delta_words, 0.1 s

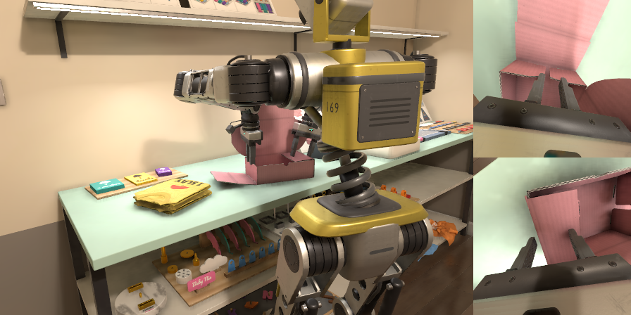R 243 312 1240, -27 96 -8, -92 -28 -26, 62. L 41 310 1191, -1 100 8, -26 -8 96, 28. Base. Camera 387, -1 24 97, 100 4 0

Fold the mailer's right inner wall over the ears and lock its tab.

R left 3 down 14 away 1 tipaway 2 tipright 6 close 5 L left 2 down 9 tipnear 1 open 1 B500500500
